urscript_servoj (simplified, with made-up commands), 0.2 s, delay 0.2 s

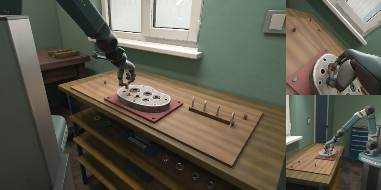R joints 52 5 133 4 0, 347 -341 82, 0 -1 -100, 62 -78 0, 8, tips 18 31 107, 18 62 108, 6 44 63. Torso joints 552. Base. Camera -421 -224 385, 88 -22 -41, -24 -97 1
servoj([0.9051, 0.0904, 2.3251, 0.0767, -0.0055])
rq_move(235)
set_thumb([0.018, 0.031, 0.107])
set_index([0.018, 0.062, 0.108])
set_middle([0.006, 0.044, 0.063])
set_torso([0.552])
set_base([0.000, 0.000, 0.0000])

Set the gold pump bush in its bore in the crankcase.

servoj([0.8806, 0.0903, 2.3389, 0.0625, -0.0013])
rq_move(255)
set_thumb([0.018, 0.036, 0.104])
set_index([0.019, 0.057, 0.106])
set_base([0.000, 0.000, -0.0003])
